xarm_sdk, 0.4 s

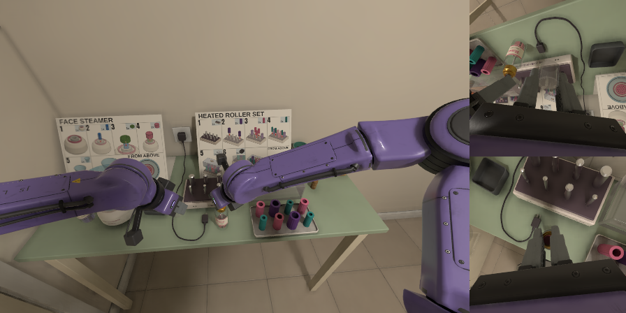R 492 -43 147, 48 23 -85, 43 -90 0, 14. L 466 81 181, 36 -25 -90, 57 82 0, 30. Base. Camera 133 -17 617, 75 -15 -64, -20 -98 0
right.set_servo_cartesian([491.8, -43.0, 147.4, 180.0, -32.0, 25.3])
right.set_gripper_position(130)
left.set_servo_cartesian([465.5, 81.5, 180.7, -179.9, 26.0, 145.2])
left.set_gripper_position(271)
base.move(0.0, 0.0, 0.0)

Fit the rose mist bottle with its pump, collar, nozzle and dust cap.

right.set_servo_cartesian([492.1, -43.0, 146.3, 180.3, -31.7, 25.2])
right.set_gripper_position(365)
left.set_servo_cartesian([465.8, 81.4, 180.4, -179.9, 25.9, 145.2])
left.set_gripper_position(182)
